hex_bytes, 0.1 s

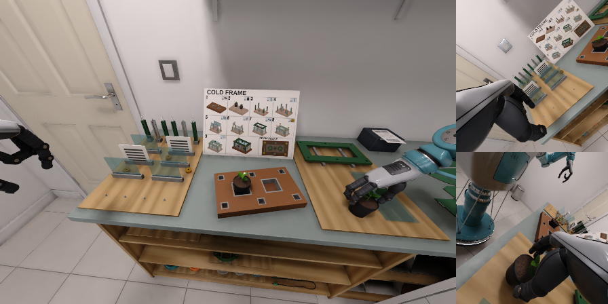R 409 383 272, 0 100 0, -100 0 6, 70, tips 15 4 124, 24 89 126, 7 89 125. L -366 200 198, 0 100 0, -10 0 -99, 26, tips 15 -18 124, 16 -75 125, 6 -44 74. Base. Head 6 37. Camera 1272, 0 61 80, 100 0 0

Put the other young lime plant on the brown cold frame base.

80080280980080080059F8018128007FF7E28008007E8800800800800800800800BA5800800800800800800800800800800800800800800
